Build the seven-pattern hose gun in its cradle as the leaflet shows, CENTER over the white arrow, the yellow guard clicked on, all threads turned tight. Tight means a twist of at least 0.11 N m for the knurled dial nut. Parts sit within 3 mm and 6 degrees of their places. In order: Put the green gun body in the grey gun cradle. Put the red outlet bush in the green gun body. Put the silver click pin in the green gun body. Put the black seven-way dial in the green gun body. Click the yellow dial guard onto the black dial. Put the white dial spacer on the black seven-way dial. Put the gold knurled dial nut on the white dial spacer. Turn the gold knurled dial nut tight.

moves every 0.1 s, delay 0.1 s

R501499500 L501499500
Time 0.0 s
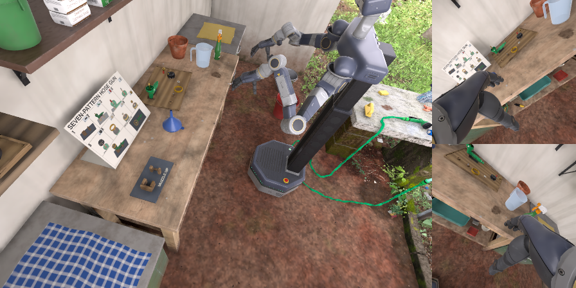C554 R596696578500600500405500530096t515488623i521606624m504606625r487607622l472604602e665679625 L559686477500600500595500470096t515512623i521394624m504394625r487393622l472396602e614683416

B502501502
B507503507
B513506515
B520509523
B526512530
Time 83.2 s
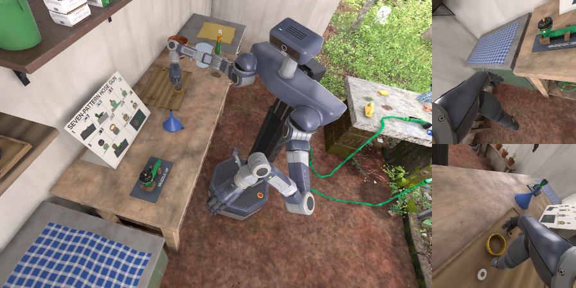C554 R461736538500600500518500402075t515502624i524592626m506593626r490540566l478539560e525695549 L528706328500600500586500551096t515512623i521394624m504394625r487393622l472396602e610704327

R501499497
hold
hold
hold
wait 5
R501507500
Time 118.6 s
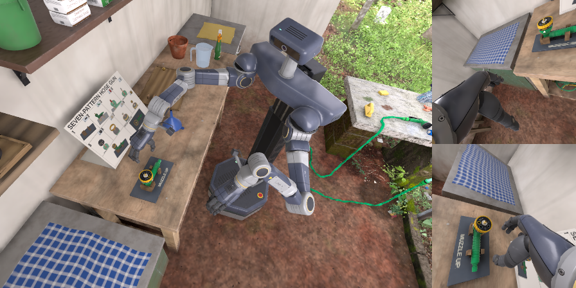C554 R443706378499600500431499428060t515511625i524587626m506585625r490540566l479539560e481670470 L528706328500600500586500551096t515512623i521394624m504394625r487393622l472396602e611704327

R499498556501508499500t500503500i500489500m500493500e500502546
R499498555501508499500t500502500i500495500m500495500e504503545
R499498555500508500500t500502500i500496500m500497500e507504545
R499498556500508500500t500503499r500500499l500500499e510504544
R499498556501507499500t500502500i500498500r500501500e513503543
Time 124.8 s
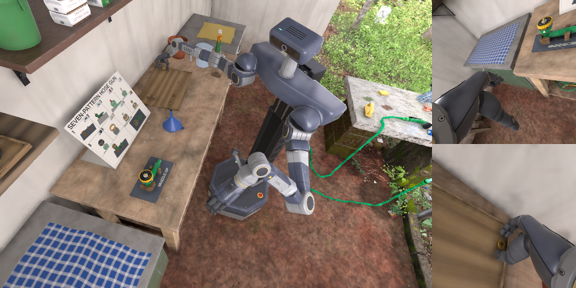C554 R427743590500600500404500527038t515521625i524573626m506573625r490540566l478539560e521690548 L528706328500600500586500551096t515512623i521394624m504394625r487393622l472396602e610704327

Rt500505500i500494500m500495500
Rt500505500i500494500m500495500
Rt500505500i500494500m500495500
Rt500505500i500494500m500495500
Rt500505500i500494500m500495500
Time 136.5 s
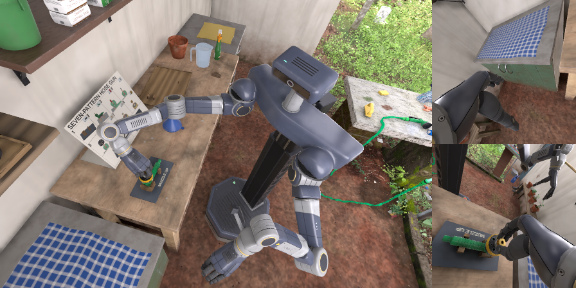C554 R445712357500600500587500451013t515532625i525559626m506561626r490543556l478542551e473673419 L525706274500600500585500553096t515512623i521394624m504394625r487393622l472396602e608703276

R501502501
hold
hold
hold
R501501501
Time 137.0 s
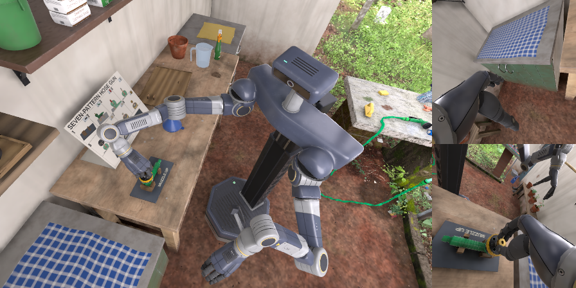C554 R445713357500600500587500451013t515532625i525559626m506561625r490543556l478542551e473673419 L525707273500600500585500553096t515512623i521394624m504394625r487393622l472396602e608703276

R501502501
R501503502t503515495
R502503502500503501500
R501502501500520501500
R501501502500538500500e500515546
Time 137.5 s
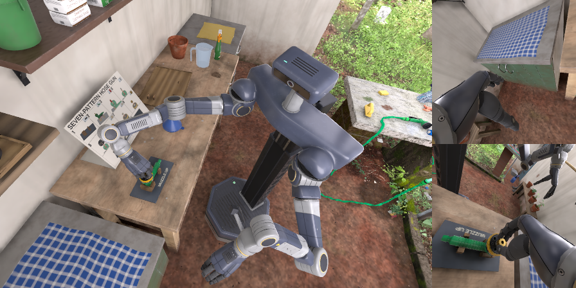C554 R446715357500600500586500449013t515532625i525558626m506561625r490543556l478542551e473674420 L525707273500600500585500553096t515512623i521394624m504394625r487393622l472396602e608703276

R501501503500547500500
R501501502499549500500
R501501502499548500500m499492496e509508543
R501501501499548499500
R501501501500547500500
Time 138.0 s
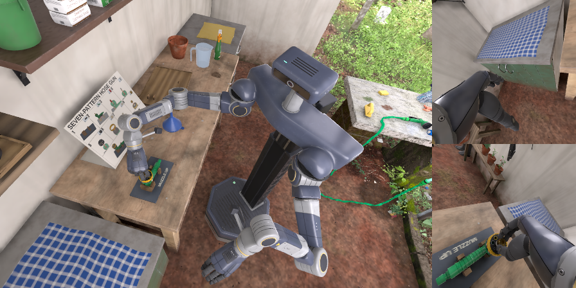C554 R446715357499600500521501402012t515532624i525558626m506561625r490543556l478542551e475681446 L525707273500600500585500553096t515512623i521394624m504394625r487393622l472396602e608704276

R501501502500545500500
R501501502499544500500
R501501502500544500500
R501501502500545500500
R501501501500547500500
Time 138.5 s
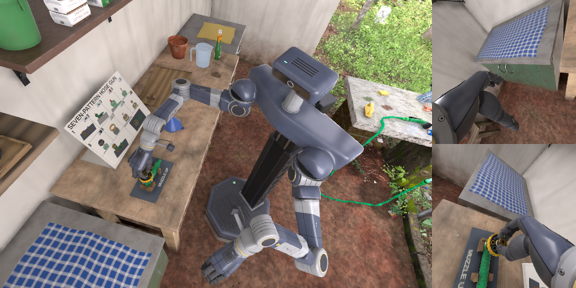C554 R446715357500600500440500420012t516533624i525559626m506561625r490543556l478542551e476676454 L525707273500600500585500553096t515512623i521394624m504394625r487393622l472396602e608704276

R501501502501548500500
R500501502501548500500
R500500502501549500500t502513496i497491497m500493497e492492454
R500500502501549500500
R501501502501548500500e498495452
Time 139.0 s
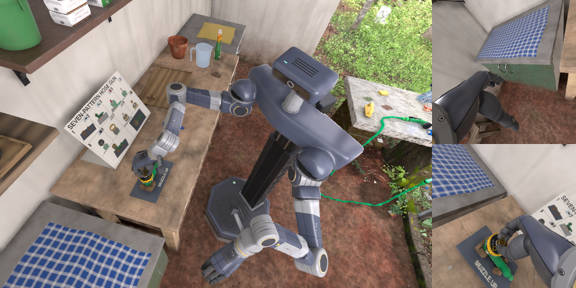C554 R445715356501600499400501498012t517532624i524559626m506561625r490543556l478542551e472671436 L525707273500600500585500553096t515512623i521394624m504394625r487393622l472396602e608704275

R502501502501547500500t501513496m500494498e502484454 Le498500500
R501500502501535500500t500506499i500496499m500497499e503481467
R501500503501516500500t499500500i501500500m500501500
Rt500499500i500502500m500502500
Rt501498500i499503500m500503500
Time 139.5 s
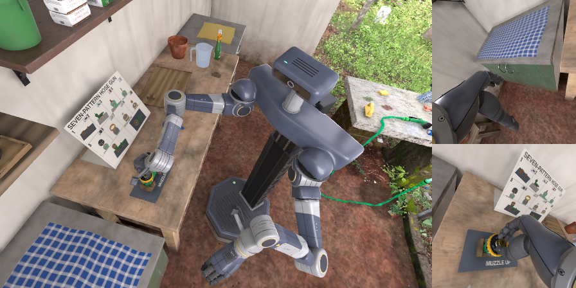C554 R446715357500600500422500562015t516530625i525560626m506561625r490543556l478542551e473666418 L525707273500600500585500553096t515512623i521394624m504394625r487393622l472396602e608704276

Rt500497500i499504500m500504500
Rt499492499i500511499m500509500r500499502l500499502
Rt499492499m500507500r500497504
Rt499496500i500506500r500498506l501498505
Rr500500504l500499504
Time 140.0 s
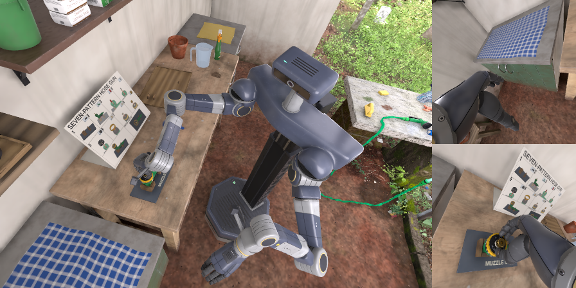C554 R445715357500600500421500562032t516523624i524570625m506570625r490541558l478541553e473666418 L525707273500600500585500553096t515512623i521394624m504394625r487393622l472396602e608704276

Rt499501500r500500503l500500503
R500499500499487500500r500500502l500500502e500486512
R500499500499466500500r500500502e499480530
R500499503500454500500r500500502l501500501
R501499503500451500500r500500502l501500501
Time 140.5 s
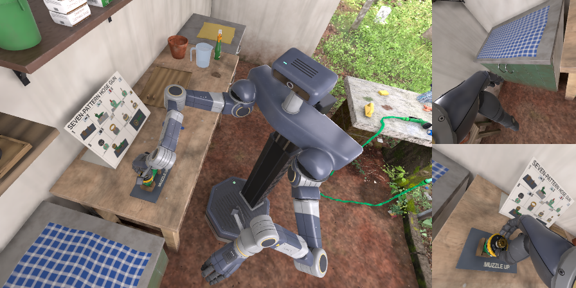C554 R445715356500600500409500541034t515522624i524572626m506571625r490541564l478540558e473661424 L525707273500600500585500553096t515512623i521394624m504394625r487393622l472396602e608704275

R501500501499451500500
R500500500499451500500l500499501
R500499500499452500500e508514539
R501499500499453500500
R501499500499455500500e507516523 Le499500500
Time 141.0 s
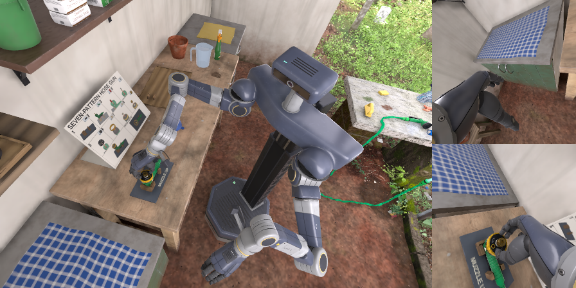C554 R445715357501600501413501451034t515522624i524572626m506571625r490541566l478539559e474665449 L525706273500600500585500553096t515512623i521394624m504394625r487393622l472396602e608704276

R500498500499458500500
R500499500499459500500
R500500500499458500500
R501500501499457500500
R502499501500455500500e493510475
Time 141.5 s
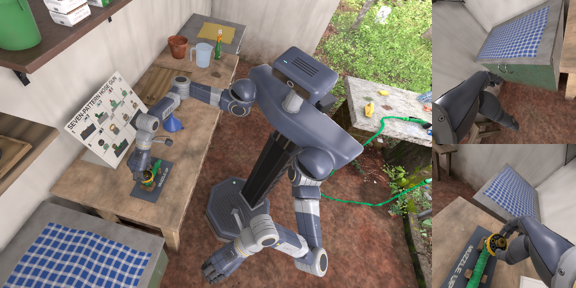C554 R445715356500600501477501403034t515522624i524572626m506571625r490541566l478539559e476675454 L525707274500600500585500553096t515512623i521394624m504394625r487393622l472396602e608704276

R502499501500452500500
R502499500500451500500
R502500500500450500500e492488448
R501499501500451501500
R501499502500453501500
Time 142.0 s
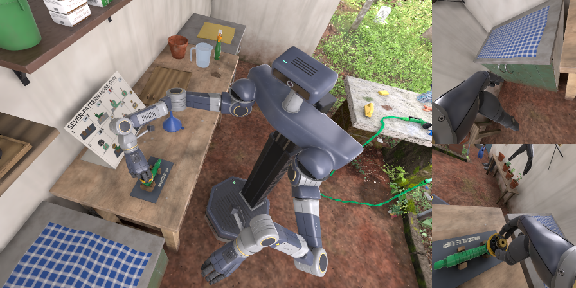C554 R446715356501600500562500422034t515522624i524572626m506571625r490541566l478539559e473676434 L525706273500600500585500553096t515512623i521394624m504394625r487393622l472396602e608704276

R502500501500465500500
R502499501501484500500
hold
Ri500498499
Rt500505500i500494499m501496500
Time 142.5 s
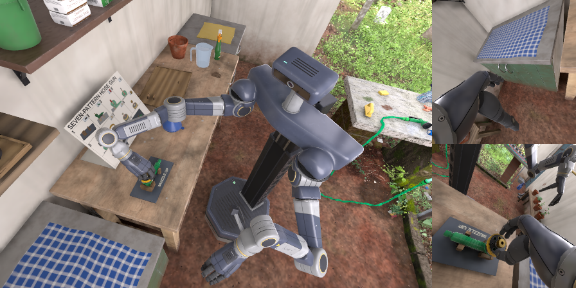C554 R446715356501600500592499462034t515522624i524572626m506571625r490541566l478539559e474671415 L525707273500600500585500553096t515512623i521394624m504394625r487393622l472396602e608704276

Ri500495500
Ri500496500m500496500
Rt500504500i500496500m500496500
Rt500504500i500495500m500496500
Rt500504500m500496500
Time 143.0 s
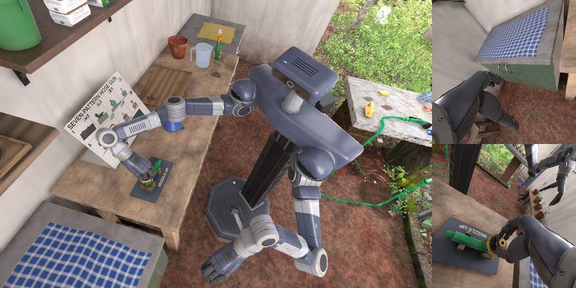C554 R446715356500600500592500461022t515528624i524565625m506566625r490541566l478539559e474671415 L525707273500600500585500553096t515512623i521394624m504394625r487393622l472396602e608704276

Rt500499500i500496500m500496500
Ri500495500m500496500
Ri500495500m500495500
Rm500495500
Rt500504500i500499500m499500500
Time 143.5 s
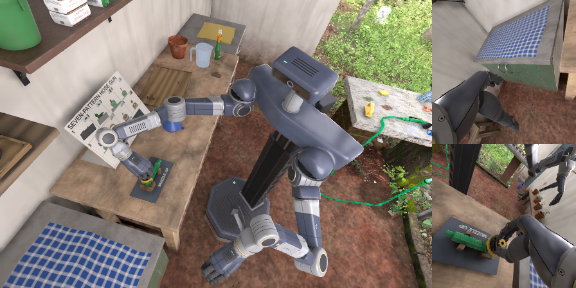C554 R446715356500600500592500461017t515527625i524558626m506559625r490541566l478539559e474671415 L525707273500600500585500553096t515512623i521394624m504394625r487393622l472396602e608704276

Rt501510498i499498499m500500499r500500499l501500499
Rt501514496i499496498m500497498r500500497l501500497
Rt501514496i498493497m500494497
Ri498492497m500493497r500500497l501500497
Rr500500497
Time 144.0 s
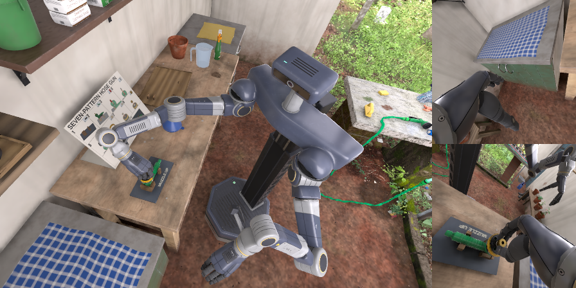C554 R446715357500600500592500461013t515530624i524558625m506560625r490540563l479539557e474671415 L525707273500600500585500553096t515512623i521394624m504394625r487393622l472396602e608704276

Rl501501498
Ri499492498r500500497l500500498
hold
R501499501500513501500r500501497l500500498e497501518
R501500501500534501500
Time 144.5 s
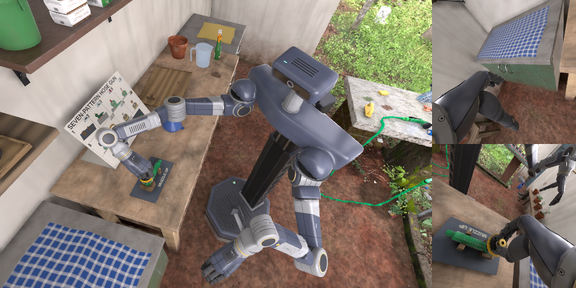C554 R446715356500600500591500459013t515530624i524557626m507559625r490540559l479539553e474671415 L525707273500600500585500553096t515512623i521394624m504394625r487393622l472396602e608704276

R500500502499546500500
R500500502499549500500r500501498l500501499e504512556
R500500501499550500500
R501500501499551500500e509500545
R501499501499548500500m499493497r499502499l500501499
